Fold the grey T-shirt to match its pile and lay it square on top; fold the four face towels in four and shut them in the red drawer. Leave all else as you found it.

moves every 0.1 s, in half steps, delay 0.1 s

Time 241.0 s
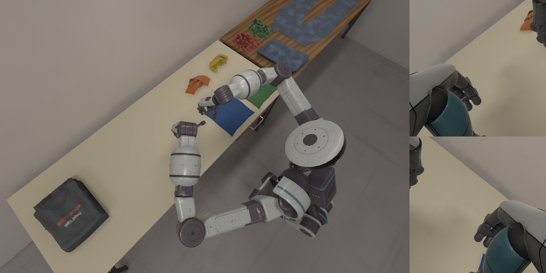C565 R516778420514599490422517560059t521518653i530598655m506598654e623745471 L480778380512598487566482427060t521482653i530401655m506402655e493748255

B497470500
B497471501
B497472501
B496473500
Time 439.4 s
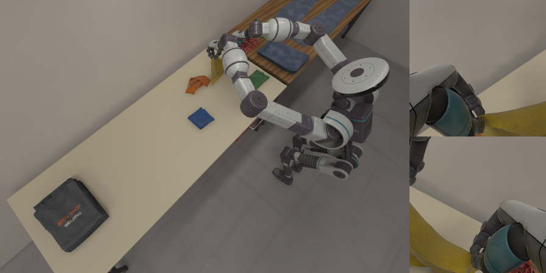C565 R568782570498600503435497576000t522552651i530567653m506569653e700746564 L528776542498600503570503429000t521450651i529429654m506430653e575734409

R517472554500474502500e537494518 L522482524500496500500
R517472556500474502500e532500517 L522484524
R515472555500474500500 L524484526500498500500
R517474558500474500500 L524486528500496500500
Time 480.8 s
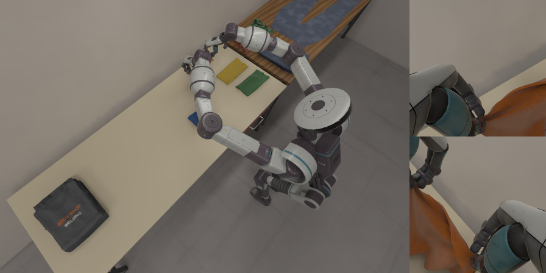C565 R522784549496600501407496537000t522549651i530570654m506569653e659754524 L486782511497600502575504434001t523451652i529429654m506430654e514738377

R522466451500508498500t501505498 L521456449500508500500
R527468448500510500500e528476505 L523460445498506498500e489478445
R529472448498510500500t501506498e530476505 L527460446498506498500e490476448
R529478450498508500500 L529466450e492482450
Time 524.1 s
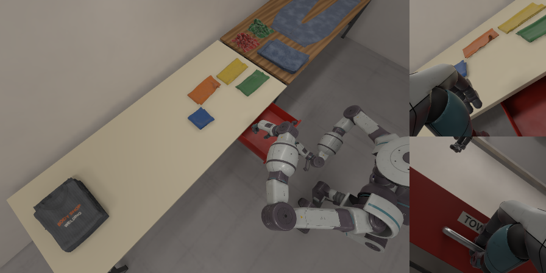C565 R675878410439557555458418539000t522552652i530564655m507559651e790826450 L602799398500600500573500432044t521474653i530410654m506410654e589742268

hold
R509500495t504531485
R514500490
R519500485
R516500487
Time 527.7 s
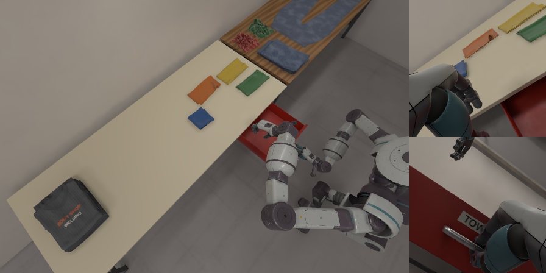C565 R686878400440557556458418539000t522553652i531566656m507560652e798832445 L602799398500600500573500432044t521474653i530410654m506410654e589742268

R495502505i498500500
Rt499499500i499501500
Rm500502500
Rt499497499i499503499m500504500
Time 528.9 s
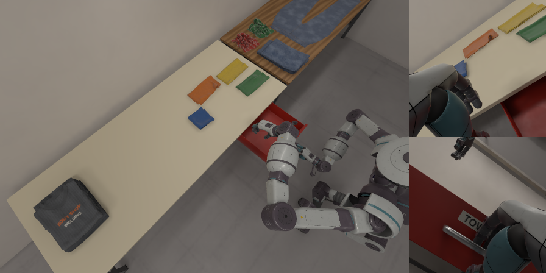C565 R686878401440557556458418539037t521528653i530587654m506584654e798831445 L602799398500600500573500432044t521474653i530410654m506410654e589742268

Rm500507500
hold
Ri500502501m500503501e515506492
Ri500500501m500501501e534516481
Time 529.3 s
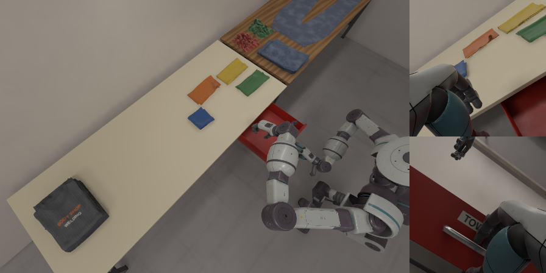C565 R686878401440557556458418539046t521526653i530593654m506593654e798831445 L602799398500600500573500432044t521474653i530410654m506410654e589742268

Rm500500501e545522475
Ri500499500m500498500e545522473
Ri500498500m500498500e543520471
Rm500497500e543520471
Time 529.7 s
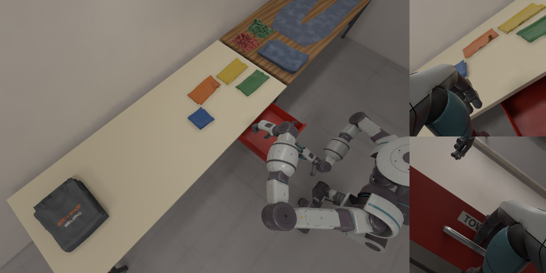C565 R685878401440557556458418539046t521526653i530593655m506593655e805835441 L602799398500600500573500432044t521474653i530410654m506410654e589742268

R502502500i500498500e541520470
Ri500498500m500498500e540522468
Re540520468
Re538522466
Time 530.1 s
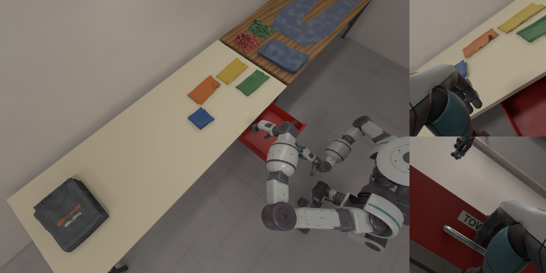C565 R685878401440557556458418539043t521526653i530590655m506590655e814840434 L602799398500600500573500432044t521474653i530410654m506410654e589742268

Re537520464
Re537520464
Re535520461
Re535520461
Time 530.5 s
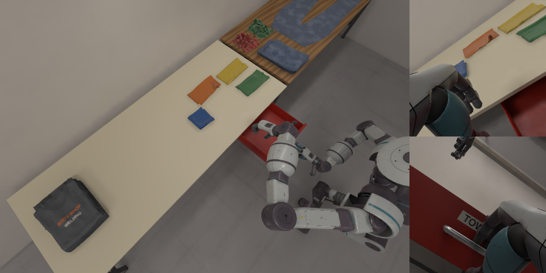C565 R685878401440557556458418539043t521526653i530589655m506590655e821844427 L602799398500600500573500432044t521474653i530410654m506410654e589742268

Re533520459
Re534520457
Re532520455
R500500498e532520455
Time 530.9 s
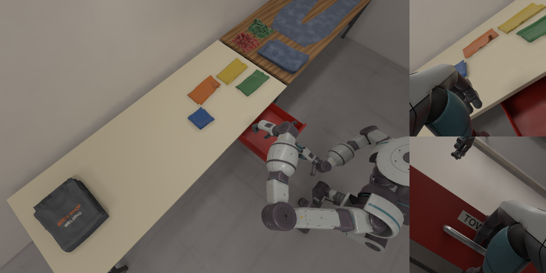C565 R685878401440557556458418539043t521526653i530589655m506590655e828848419 L602799398500600500573500432044t521474653i530410654m506410654e589742268

Re530520452
Re531520450
Re529520446
Re528520444
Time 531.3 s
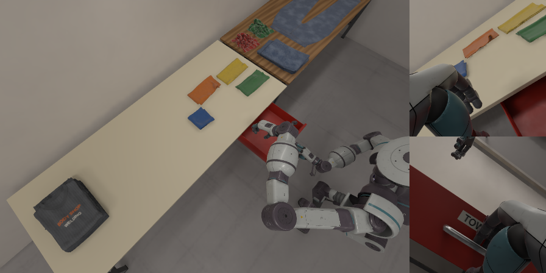C565 R685878401440557556458418539043t521526653i530589655m506590655e834852409 L602799398500600500573500432044t521474653i530410654m506410654e589742268

R500500500498500500500e526520443
Re526520441
Re525520437
Re521520435
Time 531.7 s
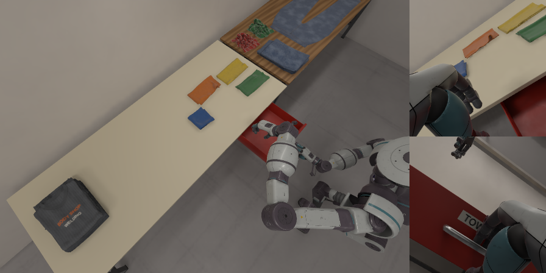C565 R685878401440558555457419539043t521526653i530589655m506590655e839856397 L602799398500600500573500432044t521474653i530410654m506410654e589742268

Re519520432
Re518518430
R500502498e516518426
Re513518423
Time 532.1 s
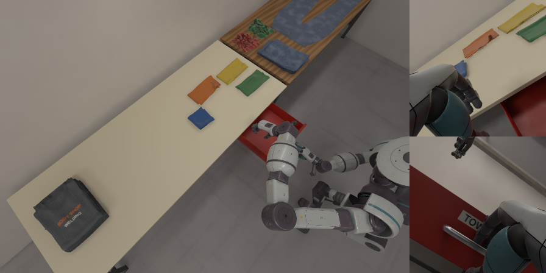C565 R685878401440558556457419539043t521526653i530589655m506590655e843860383 L602799398500600500573500432044t521474653i530410654m506410654e589742268

Re511516423
Re509514420
R507496497e510510429
R516486487e520498455
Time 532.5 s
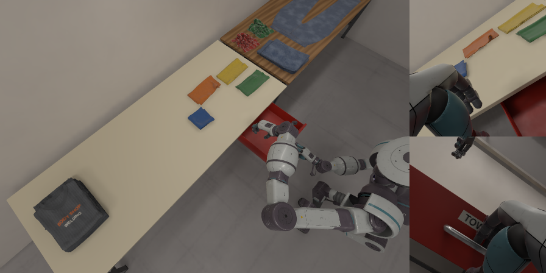C565 R685878401440558556457418539043t521526653i530589655m506590655e845864368 L602799398500600500573500432044t521474653i530410654m506410654e589741268

R526476476e526486478
R529472472e531480487
R537476488500494500500e541470495
R552482527497482495500e571442510
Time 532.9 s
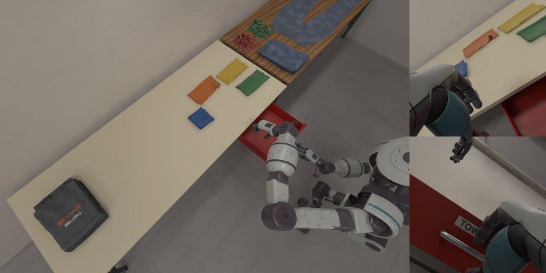C565 R690874397440558556458418539043t521526653i530589655m506590655e849862361 L602799398500600500573500432044t521474653i530410654m506410654e589742268

R567486562495472493500e589416527
R571484575493466491500e590394566
R565484572493466491500e579382600
R556480568493468491500e562376612
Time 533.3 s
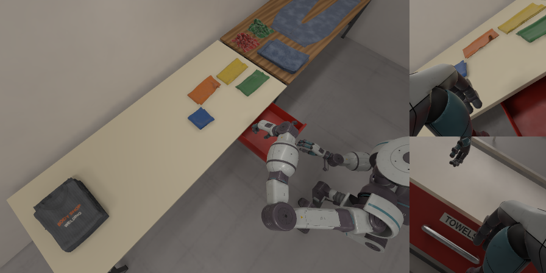C565 R702871406435562543447422533043t521526653i530589655m506590655e865846367 L602799398500600500573500432044t521474653i530410654m506410654e589742268

R550480565494470489500e548378603
R546478562495470483500
R542474562497472479500
R539470559498474477500
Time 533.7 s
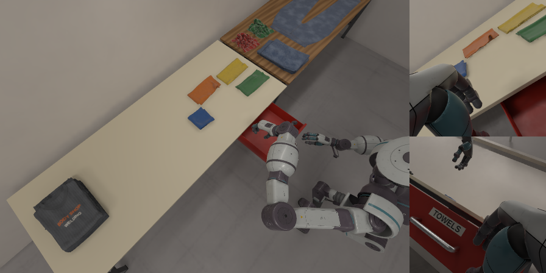C565 R713868418433570524434429523043t521526653i530589655m506590655e876821389 L602799398500600500573500432044t521474653i530410654m506410654e589742268

R535470557496474477500
R531468556496472477500
R523466555495472479500e494428550
R514464551498474477500e485436554
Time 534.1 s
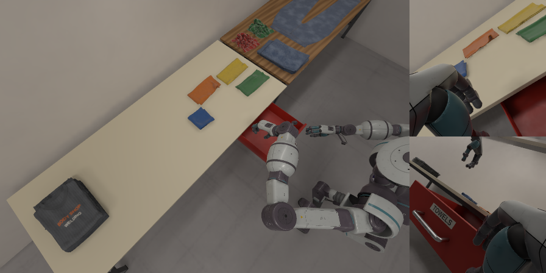C565 R721862429441581509420441510043t521526653i530589655m506590655e879798403 L602799398500600500573500432044t521474653i530410654m506410654e589742268

R504460547498474477500e475434565
R495456544500474476500e465434573
R485450542502472476500e455442576
R481444543504474474500
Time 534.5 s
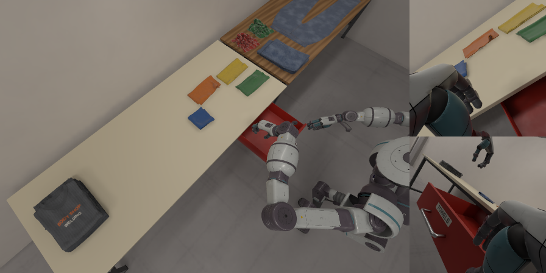C565 R723855438454589498411454495043t521526653i530589655m506590655e874786415 L602799398500600500573500432044t521474653i530410654m506410654e589742268

R476434549506474477500
R474434548506474475500
R469430552506474477500
R464432555506474477500
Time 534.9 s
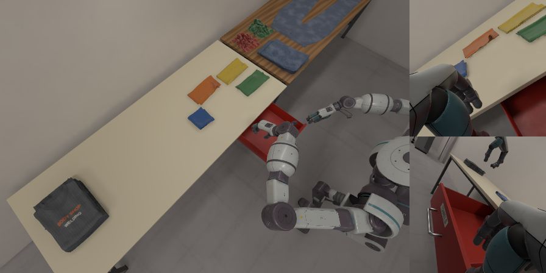C565 R719843447471595494408470476043t521526653i530589655m506590655e864776430 L602799398500600500573500432044t521474653i530410654m506410654e589742268

R456434556506474479500t500499500i500501500m500501500
R444434556507476483500
R430436555507480485500t500498500i500502500m500502500
R421440550506482487500t500499500
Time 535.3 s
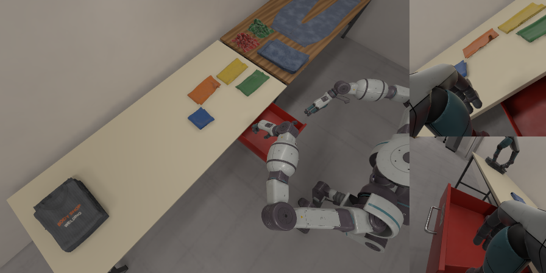C565 R711829458486599494410485458044t521526653i530590655m506590655e847763445 L602799398500600500573500432044t521474653i530410654m506410654e589742268

R414446544508482489500t500498500i500502500m500502500e384428554
R408450539508484491500t500499500e383440545
R407454537506484491500t500498500i500502500e380446539
R405456537506486491500t500499500m500501500
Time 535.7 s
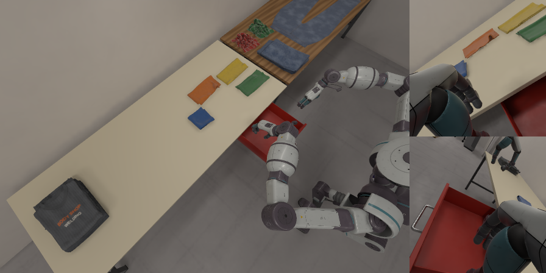C565 R695818468495600497416494447048t521524653i530592655m506592655e823749456 L602799398500600500573500432044t521474653i530410654m506410654e589742268

R414464532505488493500
R448480518
R485494506
hold
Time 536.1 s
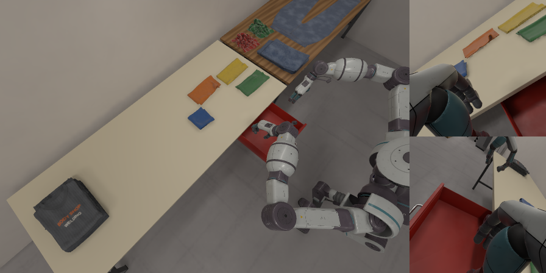C565 R678811474501600499420500439050t521523653i530593655m506593655e802740461 L602799398500600500573500432044t521474653i530410654m506410654e589741268

R504498501
hold
hold
hold
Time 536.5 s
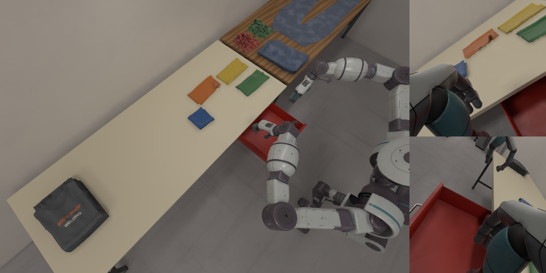C565 R679811474500600500420500440050t521523653i530593655m506593655e802740461 L602799398500600500573500432044t521474653i530410654m506410654e589741268

R500500500
hold
hold
hold
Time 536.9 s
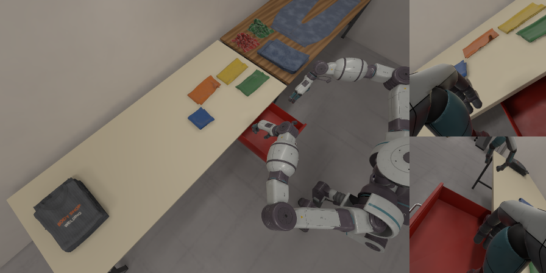C565 R679811474500600500420500440050t521523653i530593655m506593655e802740461 L602799398500600500573500432044t521474653i530410654m506410654e589742268

B502499500
B509495500
B522489501
B536482501
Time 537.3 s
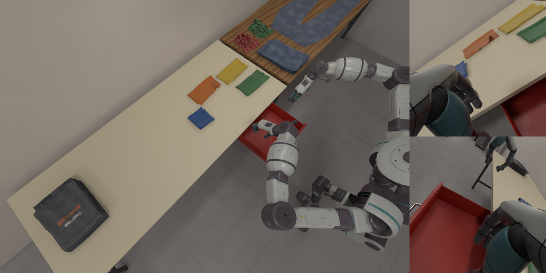C565 R678810476500600500420500440050t521523653i530593655m506593655e802740462 L602798400500600501573501432044t521474653i530410654m506410654e589742269

B547476501
B553472501
B554472501
B551474501
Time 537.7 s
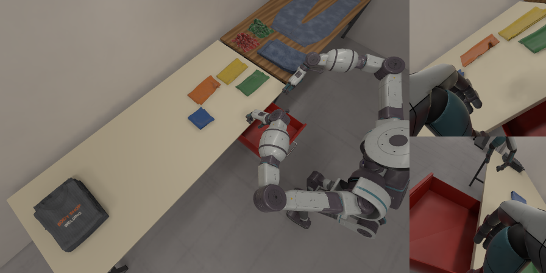C565 R669811497500600500420500440050t521523653i530593655m506593655e795740480 L593799421500600500573500432044t521474653i530410654m506410654e582742287

B543478501
B533483501
B519490501
hold
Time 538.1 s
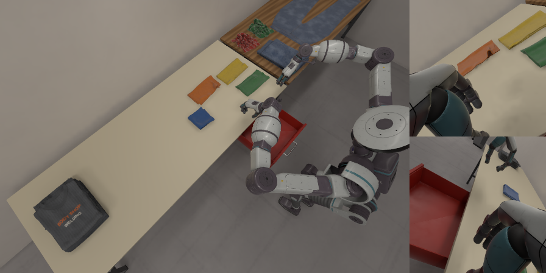C565 R662812515500600499421500439050t521523653i530593655m506593655e787740500 L586800438500600500574500432044t521474653i530410654m506410654e575741306

hold
hold
hold
R497506504
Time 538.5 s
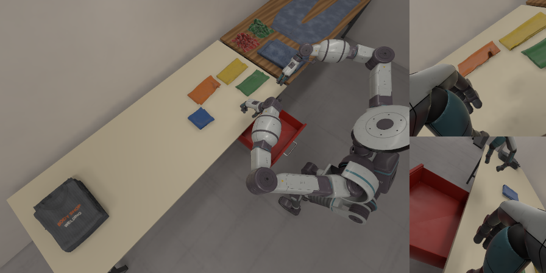C565 R663810513500600500421500439050t521523653i530593655m506593655e786740502 L587798437500600501574501432044t521474653i530410654m506410654e575741307

hold
hold
hold
hold
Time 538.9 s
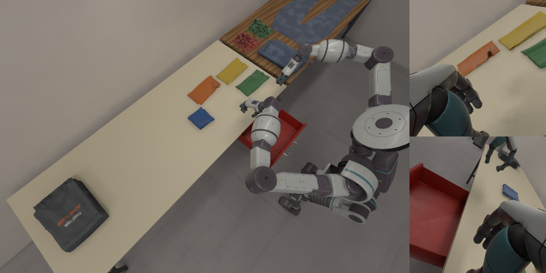C565 R662811514500600500421500439050t521523653i530593655m506593655e786740502 L586799438500600500574500432044t521474653i530410654m506410654e574742308

hold
hold
hold
R502498500
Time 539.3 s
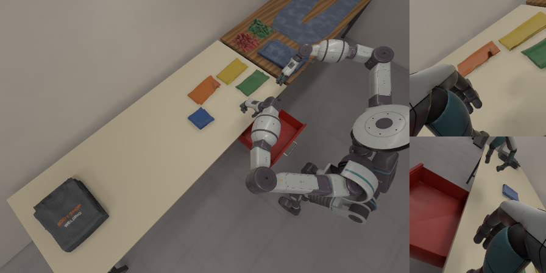C565 R662811514500600500421500439050t521523653i530593655m506593655e786740502 L586799438500600500574500432044t521474653i530410654m506410654e574742308

R504496503502498502500
R505496505501498504500
R507494507501498506500e513498496
R509494508501498506500e513494496
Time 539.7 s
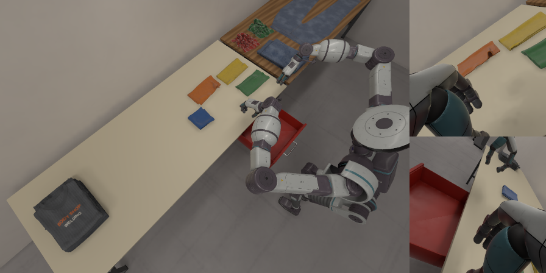C565 R663810515498600500421499438050t521523653i530593655m506593655e787740501 L586799438500600500574500432044t521474653i530410654m506410654e574742308

R511490508503496509500e517496495
R512488510503496509500e519496495
R516490513502496511500e523500494
R514484514504494513500e528496492
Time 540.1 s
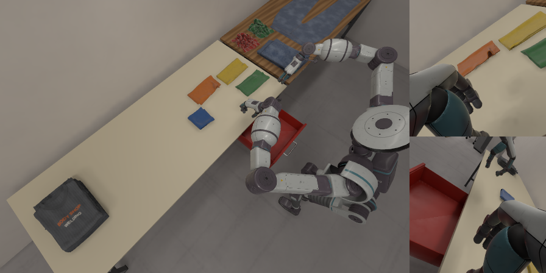C565 R665809517492600502423495436050t521523653i530593655m506593655e790739500 L586799438500600500574500432044t521474653i530410654m506410654e574742308

R518488515506494513500e530500493
R518484515506494515500e532498491
R522486516505494517500e534500489
R521482518505494517500e537502488
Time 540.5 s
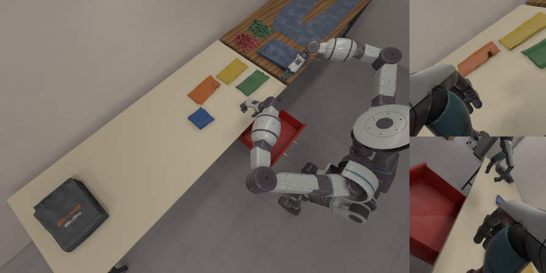C565 R668805520482598505427490433050t521523653i530593655m506593655e796739499 L586799438500600500574500432044t521474653i530410654m506410654e574741308

R521482520507494519500e538506488
R523482520509494522500e541506487
R525480520509494522500e543504485
R525480520510494524500e543508485
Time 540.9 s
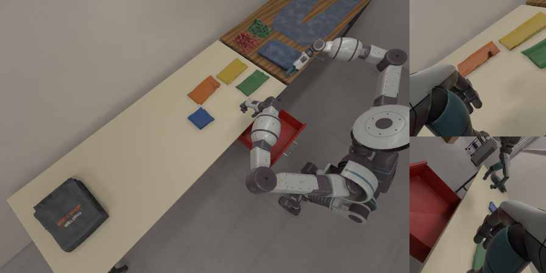C565 R672802524467594509432483429050t521523653i530593655m506593655e804740496 L586799438500600500574500432044t521474653i530410654m506410654e574742308

R523480520512494524500e545512483
R525482520512496526500e545516483
R525478522513496529500e548520482
R525478522513496529500e548522482
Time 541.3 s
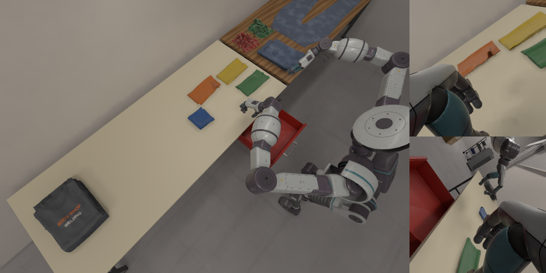C565 R676797528451586514438477425050t521523653i530593655m506593655e813742493 L586799438500600500574500432044t521474653i530410654m506410654e574742308

R525480522515498529500e546526481
R525480522517498531500e546530479
R523480522519500534500e546534479
R523480522519500534500e544540479
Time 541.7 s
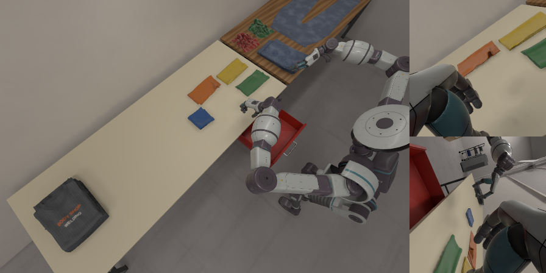C565 R680792533433571522445473421050t521523653i530593655m506593655e823747489 L586799438500600500574500432044t521474653i530410654m506410654e574741308

R521480522519502534500e540542478
R521486522519504534500e538550480
R517482521521506534500
R515484521523508534500
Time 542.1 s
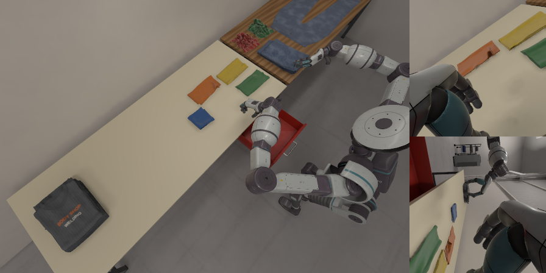C565 R683787538419549532450471418050t521523653i530593655m506593655e831756485 L586799438500600500574500432044t521474653i530410654m506410654e574742308

R515488519523508534500
R511488518523510534500e523560484
R507490517523512532500
R501494516523514532500e513572486 Le498504500
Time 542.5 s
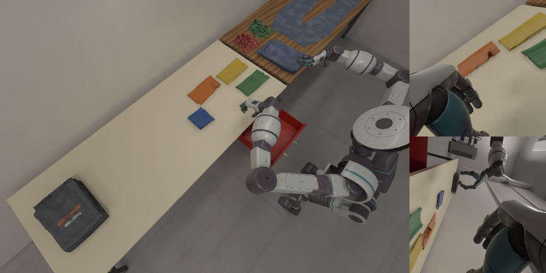C565 R685783542413523543452473417050t521523653i530593655m506593655e837767481 L587799438500600500574500432044t521474653i530410654m506410654e574742308

R498490514523514532500e506580487
R492494513525518535500e498596488
R483502515525522535500e491606490
R478512523517526529500e483602493
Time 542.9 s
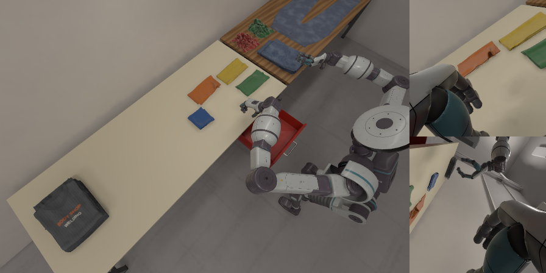C565 R685780545415500553449475418050t521523653i530593655m506593655e839779479 L587799438500600500574500432044t521474653i530410654m506410654e574741308

R476522535505526519500e476588496
R477522543496528512500e472572497
R474536546487530504500
R470544548482530499500
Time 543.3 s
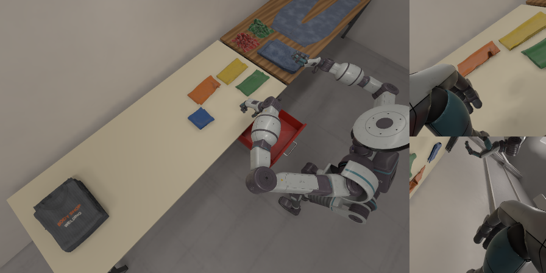C565 R680783553427488568438470428050t521523653i530593655m506593655e834797478 L586799438500600500574500432044t521474653i530410654m506410654e574741308

R464548547478528496500
R457552541476528496500
R450552532475526494500
R446554521475522490500
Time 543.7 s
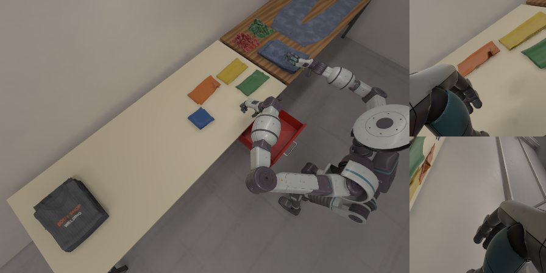C565 R672793563442500581424463446050t521523653i530593655m506593655e825810479 L586799438500600500574500432044t521474653i530410654m506410654e574741308

R445550515478520486500e442534519
R447548511479520482500e440528520
R453550514473522479500e441518523
R464548522465520480500e441506523
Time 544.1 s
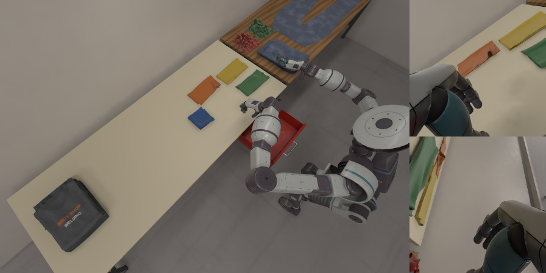C565 R661804566455518587414464463050t521523653i530593655m506593655e813818483 L586799438500600500574500432044t521474653i530410654m506410654e574742308

R469552525452516486500e439506522
R468552523444510495500e440506520
R462550512439504502500e438508518
R457538503440500504500e440506516
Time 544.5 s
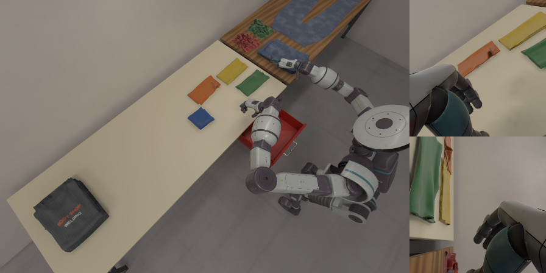C565 R655816570466550580409463484050t521523653i530593655m506593655e800820487 L586799438500600500574500432044t521474653i530410654m506410654e574742308

R451530488442496505500e439504516
R447522475444492505500e439502514
R443512466446488505500e439498514
R442502458446484505500
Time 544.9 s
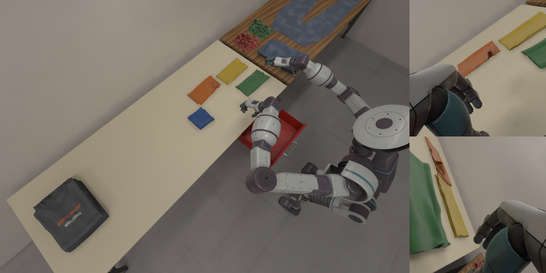C565 R644823566462576553410456498050t521523653i530593655m506593655e787821491 L586799438500600500574500432044t521474653i530410654m506410654e574742308

R440490449448482508500
R441478443450478508500e439492512
R442470437454476509500e439486512
R444458434458472507500e439480514
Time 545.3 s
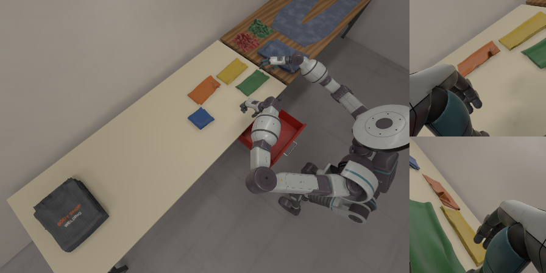C565 R632821554453587517412452502050t521523653i530593655m506593655e775820493 L586799438500600500574500432044t521474653i530410654m506410654e574742308

R446454432465470504500e439474516
R454458436476468498500e442466519
R466466448489468492500e452458518
R478476460500470488500e461452518
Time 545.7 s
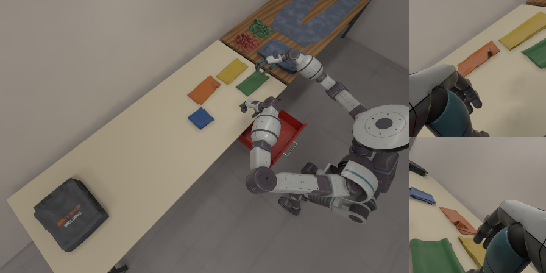C565 R621813539452587489413451494050t521523653i530593655m506593655e763815496 L586799438500600500574500432044t521474653i530410654m506410654e574742308

R489484470506474487500e469450517
R494488475511476486500e475450516
R499490480513478486500e477452514
R501490484511478486500e477452514
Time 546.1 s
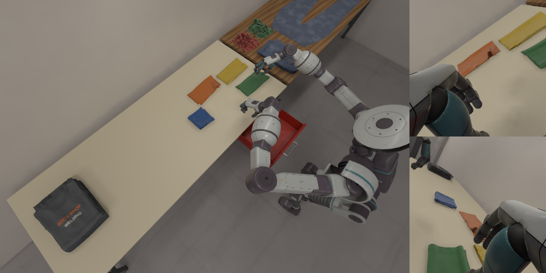C565 R619810533463592485411461475050t521523653i530593655m506593655e756805500 L587799438500600500574500432044t521474653i530410654m506410654e574742308

R504486487511478486500e480450513
R508486487511480486500e480452511
R510482491508482487500e484454510
R512484492508482487500e484456510
